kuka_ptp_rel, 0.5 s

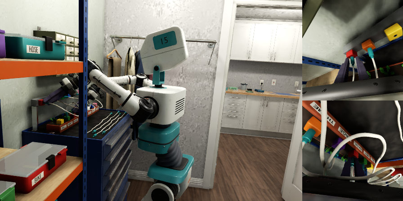R joints 108 16 -103 77 -67 41 -6, 601 98 91, 33 63 -71, -88 47 0, 12. L joints 127 19 -123 85 -107 88 -120, 641 262 168, 56 59 -58, 23 -79 -57, 24. Torso joints 338. Base. Camera -364 1088 427, 39 -90 -18, -91 -41 6

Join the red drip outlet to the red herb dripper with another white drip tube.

R: PTP_REL {A1 -0.37, A2 -0.28, A3 0.12, A4 -0.71, A5 0.23, A6 0.19, A7 -0.53}
R: GRIP(24.7)
L: PTP_REL {A1 -0.36, A2 -0.15, A3 -0.06, A4 -0.57, A5 -0.05, A6 -0.24, A7 -0.27}
L: GRIP(24.7)
SET_base({forward -0.3, left -0.1, turn_left 0.01})
